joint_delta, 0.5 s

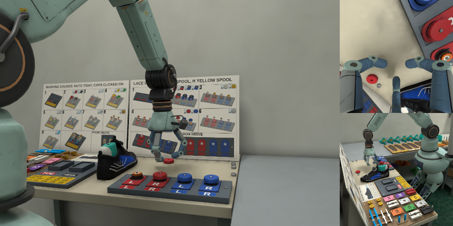R joints 8 35 99 1 37 -128, 492 -70 45, 0 0 -100, -49 87 0, 43, tips 0 -30 133, 25 15 133, -26 15 133. Torso joints 261. Base. Camera -264 -337 265, 95 31 -10, 30 -95 -4

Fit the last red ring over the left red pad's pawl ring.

R469623259492614549499t500500500i500500500m500500500 B500500500
